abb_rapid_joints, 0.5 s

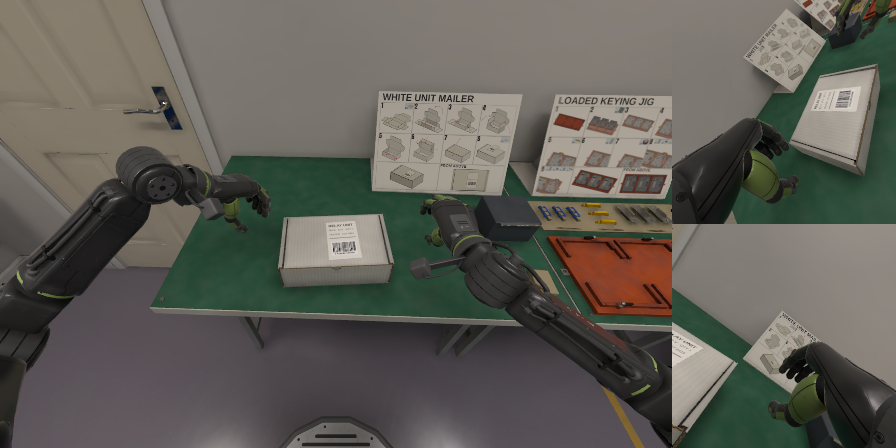R joints 20 50 -37 129 -6 -59 61, 508 -204 148, 59 4 -81, 81 4 59, 43, tips 15 18 124, 21 76 125, 4 76 125, -13 76 122, -27 78 109. L joints 46 46 -35 112 61 -74 8, 504 177 167, 8 -6 -99, -79 60 -10, 39, tips 15 -20 124, 21 -74 125, 4 -74 125, -13 -74 121, -28 -76 110. Torso joints 445. Base. Head 0 47. Camera 102 0 584, 68 0 -73, 0 -100 0
T_ROB_R: MoveAbsJ [20.1,50.0,-36.9,129.4,-5.6,-59.4,61.1], vmax, fine, tool0;
T_ROB_R: g_MoveTo 42.8;
T_ROB_R: Set_thumb [14.8,18.0,124.5];
T_ROB_R: Set_index [21.4,75.9,125.3];
T_ROB_R: Set_middle [3.6,75.5,125.4];
T_ROB_R: Set_ring [-12.6,76.1,121.7];
T_ROB_R: Set_little [-27.2,77.8,109.4];
T_ROB_L: MoveAbsJ [45.7,46.2,-35.3,111.8,61.5,-74.3,7.6], vmax, fine, tool0;
T_ROB_L: g_MoveTo 38.9;
T_ROB_L: Set_thumb [14.6,-19.7,123.9];
T_ROB_L: Set_index [20.8,-73.5,124.9];
T_ROB_L: Set_middle [4.0,-73.7,125.2];
T_ROB_L: Set_ring [-12.5,-74.2,121.4];
T_ROB_L: Set_little [-27.8,-76.3,109.5];
Set_torso [445.2];
Set_base [0.0,0.0,0.0];
Set_head [-0.1,46.9];

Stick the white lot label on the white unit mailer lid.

Stop;
